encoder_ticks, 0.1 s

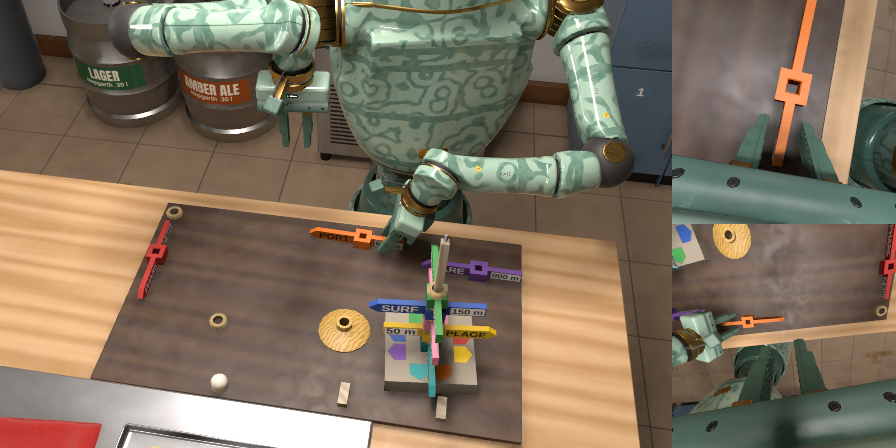R joints 130 70 -91 133 -109 128 -151, 335 -280 1083, -1 0 -100, -14 -99 0, 24. L joints 74 7 -92 103 90 -79 11, 335 -119 810, -12 -39 -91, -96 29 0, 34. Torso joints 272. Base. Camera 1270 -294 1890, -67 6 -74, 9 100 -1
3533,2845,1011,3566,812,3506,325,24,2890,2130,997,3221,3075,1149,2174,34,272,0,0,2048

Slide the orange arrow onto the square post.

3532,2845,1011,3567,812,3506,325,24,2890,2130,997,3221,3075,1149,2175,0,272,0,0,2048
